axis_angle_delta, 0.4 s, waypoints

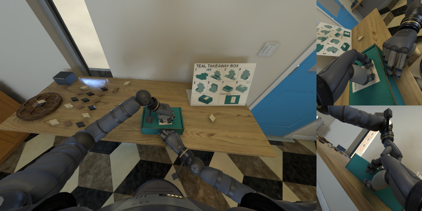R 394 -19 40, 62 53 -58, 44 37 82, 20, tips 15 29 124, 24 64 125, 6 65 126, -10 40 66, -22 39 59. L 462 -41 93, 3 -2 -100, -11 99 -2, 19, tips 15 -30 124, 24 -64 126, 6 -64 125, -10 -40 66, -22 -39 59. Base. Head 0 49. Camera 127 0 615, 66 0 -75, 0 -100 0

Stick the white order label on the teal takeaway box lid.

right position: 0.0 0.0 0.0; gripper: 2.1; thumb: 0.0 0.0 0.0; index: 0.0 0.0 0.0; middle: 0.0 0.0 0.0; ring: 0.0 0.0 0.0; little: 0.0 0.0 0.0
left position: -0.5 0.1 -0.6; rotation: 0.00 0.99 0.13 0.5; gripper: 2.3; thumb: 0.5 0.3 0.1; index: 0.0 -0.1 0.0; middle: 0.0 0.0 0.0; ring: 0.0 0.0 0.0; little: 0.0 0.0 0.0
base: 0.0 0.0 0.0
